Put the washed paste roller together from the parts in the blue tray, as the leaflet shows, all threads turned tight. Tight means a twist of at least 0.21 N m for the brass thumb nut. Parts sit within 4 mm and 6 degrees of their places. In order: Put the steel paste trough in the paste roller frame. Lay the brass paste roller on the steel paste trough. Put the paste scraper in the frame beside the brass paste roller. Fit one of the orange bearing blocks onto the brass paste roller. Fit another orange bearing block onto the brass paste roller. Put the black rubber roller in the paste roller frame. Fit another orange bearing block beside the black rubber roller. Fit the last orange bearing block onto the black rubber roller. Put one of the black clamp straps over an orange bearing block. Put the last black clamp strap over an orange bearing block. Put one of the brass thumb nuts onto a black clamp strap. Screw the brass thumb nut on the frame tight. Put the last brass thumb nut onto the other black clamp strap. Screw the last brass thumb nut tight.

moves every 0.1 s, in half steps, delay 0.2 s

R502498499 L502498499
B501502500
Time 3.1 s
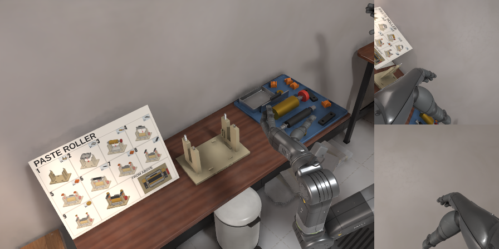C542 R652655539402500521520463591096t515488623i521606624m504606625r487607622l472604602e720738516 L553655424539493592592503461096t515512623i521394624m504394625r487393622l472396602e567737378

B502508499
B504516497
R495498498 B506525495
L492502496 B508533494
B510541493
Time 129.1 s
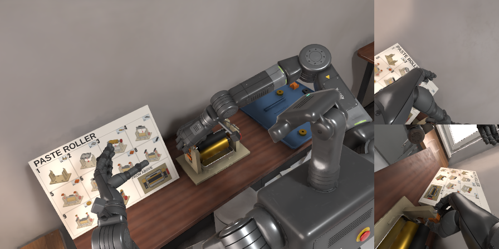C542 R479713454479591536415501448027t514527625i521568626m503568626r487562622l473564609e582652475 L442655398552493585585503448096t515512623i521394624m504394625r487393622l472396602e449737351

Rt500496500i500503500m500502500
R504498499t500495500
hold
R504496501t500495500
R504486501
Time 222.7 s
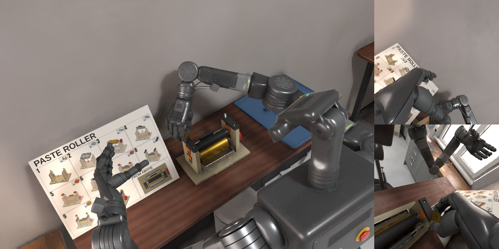C542 R475704461500600500450500413020t516530624i521564625m504565625r487560622l473561609e558671468 L442655398552493585585503448096t515512623i521394624m504394625r487393622l472396602e449737352

R502496499500592500500t502526490i499485495m500489496
R503496501501596502500t503528489i499484495
R503496501501598502500
R503496501501598502500
R501496502501596502500m501488495
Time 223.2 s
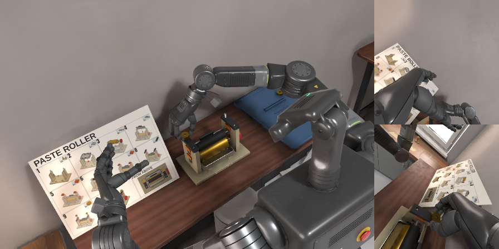C542 R475704461501600500408501461020t515530624i521564625m503566626r487560622l473561609e572667476 L442655398552493585585503448096t515512623i521394624m504394625r487393622l472396602e449737352

R501496504501572502500
R502496506501538502500
Rt511528489i499487495
hold
hold
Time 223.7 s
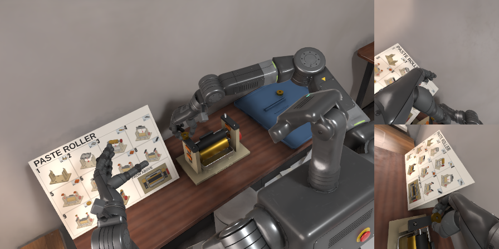C542 R475704460500600500401500514020t509530623i522562625m504567626r487560622l473561609e577653473 L442655398552493585585503448096t515512623i521394624m504394625r487393622l472396602e449737352

Rt508519494i499492497m500490497
R505496507500504500500t501505499i499498499m500498499
Rt499499500i500501500m500501500r500501500l500501500
Rt500499500i500501500m500501500r500502500l500502500
Rt500498500i500501500m500501500r500503500l500503500
Rt500498500i499501500m500502500r500503500l500503500
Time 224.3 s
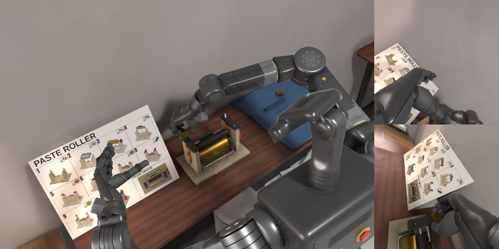C542 R475704460500600499401500515024t509529624i522565625m504570626r487561622l473562609e577653473 L442655398552493585585503448096t515512623i521394624m504394625r487393622l472396602e449737352

Rt502492500i499506500m500506499r500509500l500509500
Rt504491500i499510500m500506499r500510500l500511500
Rt504493500i498510499m500503499r500510500l500510500
Rt503497501i499504500
R502494499m500499500
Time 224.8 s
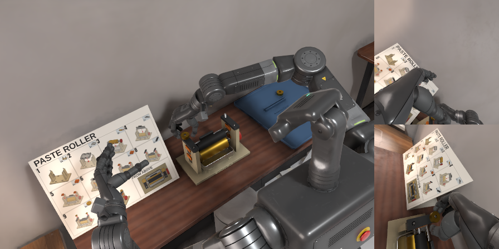C542 R475704461500600500401500516041t512520624i521575625m504576625r487572622l473575609e577653473 L442655398552493585585503448096t515512623i521394624m504394625r487393622l472396602e449737352

R501482497t502500500i500498500e495486491
R510468503t501499500i500499500m500501500r500501500l500502500
R529460522500498500500m500501500
R553464543500496500500l500501500
R578476564500494500500
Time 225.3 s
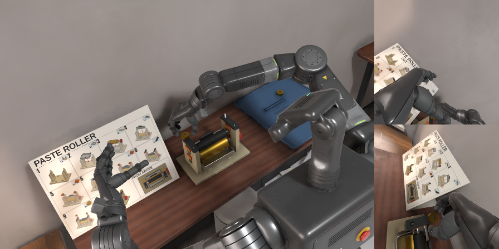C542 R476701461500600500401500516042t515519624i521575625m504575625r487575622l473578609e577651472 L442655398552493585585503448096t515512623i521394624m504394625r487393622l472396602e449737352

R593490577500494500500e590516534
R602498583500494500500e598520531
R601498581500494500500e592522525
R598498580500494500500e586528521
R596498580499494498500e584532515
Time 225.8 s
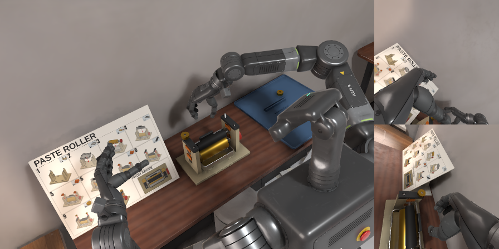C542 R497697480500600500401500511042t515518624i521575625m504576625r487575622l473578609e600654480 L442655398552493585585503448096t515512623i521394624m504394625r487393622l472396602e449737352

R599502582499494498500e580530510
R599504582500494500500e574528506
R599510582500494500500
R599516582500494500500
R596524580500494500500
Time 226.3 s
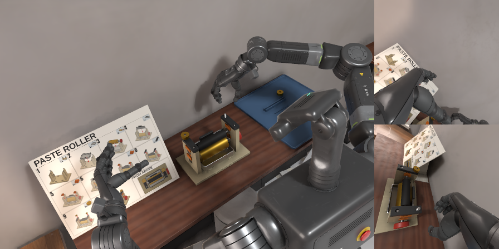C542 R518698498500600500400500506042t515518624i521575625m504576625r487575622l473578609e616660483 L442655398552493585585503448096t515512623i521394624m504394625r487393622l472396602e449737352

R596532579500494500500e552532498
R594542575499494498500
R592546574
R590550574500494500500
R587550573500494500500
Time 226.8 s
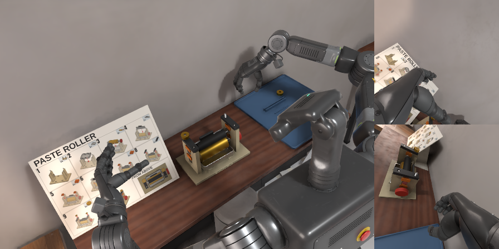C542 R543707519500600499400500501042t515518624i521575625m504576625r487575622l473578609e632671482 L442655398552493585585503448096t515512623i521394624m504394625r487393622l472396602e449737352

R587552573502494499500e516528498
R587552573502496499500e510520499
R587552573502494499500
R589552570500494500500
R581548567500494500500
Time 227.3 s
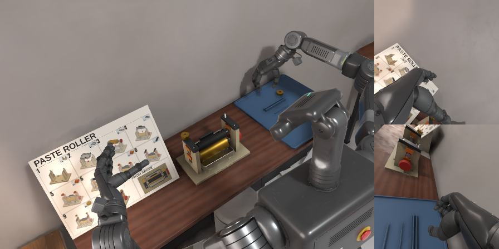C542 R563720537500600500400500496042t515518624i521575625m504576625r487575622l473578609e635678482 L442655398552493585585503448096t515512623i521394624m504394625r487393622l472396602e450737352

R569542558
R551530543
R535518526502498499500
hold
hold
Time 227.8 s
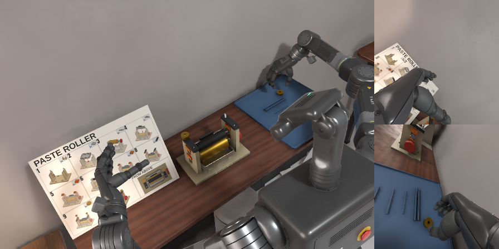C542 R578729550499600500400499493042t515518624i521575625m504576625r487575622l473578609e630683484 L442655398552494585585503448096t515512623i521394624m504394625r487393622l472396602e450737352

R499498498
hold
hold
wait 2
R499496498
hold
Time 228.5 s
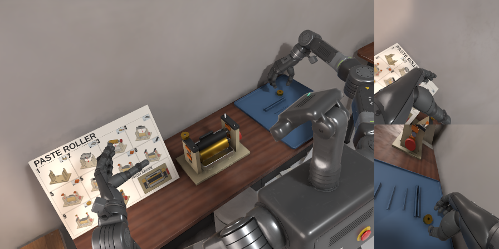C542 R579730551500600500400500493042t515518624i521575625m504576625r487575622l473578609e629683484 L442655398552493585585503448096t515512623i521394624m504394625r487393622l472396602e450737352

hold
R499498498
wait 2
R501506497
R499518496
R499534496
R499546496
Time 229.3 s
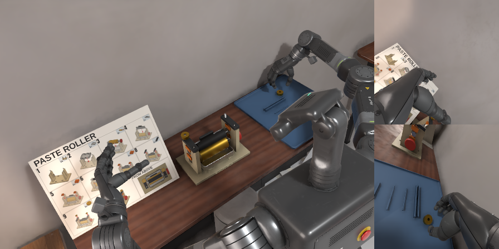C542 R578731551500600500400500493042t515518624i521575625m504576625r487575622l473578609e629684484 L442655398552493585585503448096t515512623i521394624m504394625r487393622l472396602e450737352

R501546497
R501532497500500500500
R499516498
R499504498e497496503
hold
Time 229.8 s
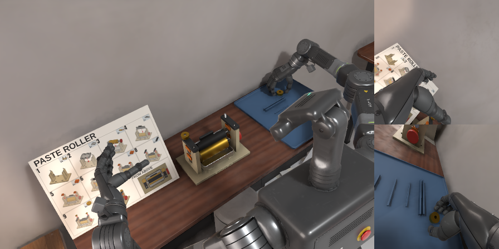C542 R578740550500600500400500493042t515518624i521575625m504576625r487575622l473578609e629688484 L442655398552494585585503448096t515512623i521394624m504394625r487393622l472396602e450737352

Rt500502500m500499500r500499500l500499500
Rt500505500i500496500m500495500r500495500l500495500
hold
Rt500505500i500496500m500495500r500495500l500495500
Rt500505500i500496500m500495500r500495500l500495500
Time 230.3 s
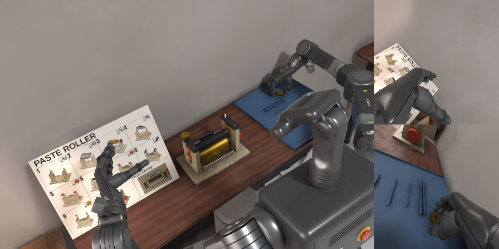C542 R578740550500600500400500493036t515521624i521572625m504572625r487572622l473574609e629688484 L442655398552494585585503448096t515512623i521394624m504394625r487393622l472396602e449737352

Rt500505500i500496500m500495500r500495500l500495500
Rt500505500i500496500m500495500r500495500l500495500
Rt500506500i500496500m500495500r500495500l500495500
Rt500506500i500496500m500495500r500495500l500495500
Rt500502499i501500500m500499500l500496500
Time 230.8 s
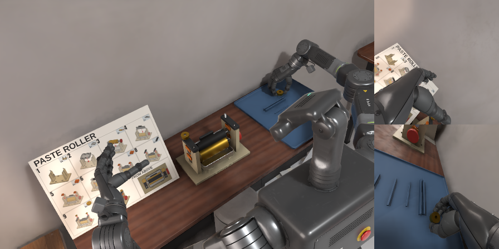C542 R578740550500600500400500493026t515526625i521567625m504565625r487565622l473567609e629688484 L442655398552494585585503448096t515512623i521394624m504394625r487393622l472396602e449737352

Rt501507498i500498499
Rt501511497i500496499m500498499
Rt501513497i500494499
Rm500497498
Ri500493498m500496498r500499500l500499500
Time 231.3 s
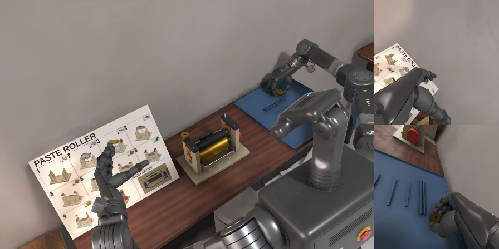C542 R578740550500600500400500493022t515528624i521566625m504564626r487561622l473563609e629688484 L442655398552494585585503448096t515512623i521394624m504394625r487393622l472396602e449737352

hold
Ri499493498
hold
R501496497
R501486497
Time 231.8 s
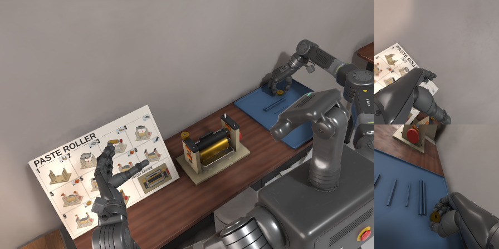C542 R578740550500600500400500493022t515528624i521566625m504564625r487560622l473562609e629688484 L442655398552493585585503448096t515512623i521394624m504394625r487393622l472396602e449737352

R495472493500496500500
R477454476500488500500
R457446458500476500500
R443440442500468500500
R434440432500462500500
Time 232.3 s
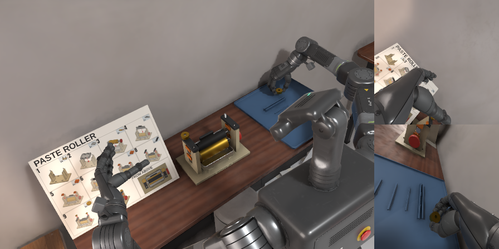C542 R576735548500600500401500488022t515528624i521566625m504564625r487560622l473562609e629686484 L442655398552494585585503448096t515512623i521394624m504394625r487393622l472396602e449737352

R430438429500460500500e479470505
R428438428500460500500e472468506
R430436429500460500500e466470506
R430438427498460501500e460474506
R430438429498460501500
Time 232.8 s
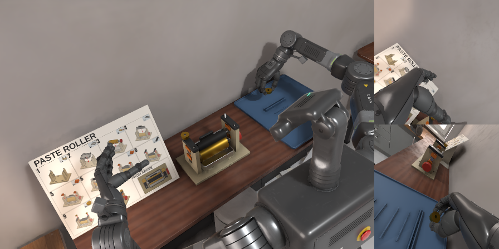C542 R558719530501600500411501454022t515528624i521566625m504564625r487560622l473562609e625678485 L442655398552493585585503448096t515512623i521394624m504394625r487393622l472396602e449737352

R430440429498460501500
R430440427500460500500
R430444429500460500500
R430448429500460500500e433474496
R430456429498460501500e426472494
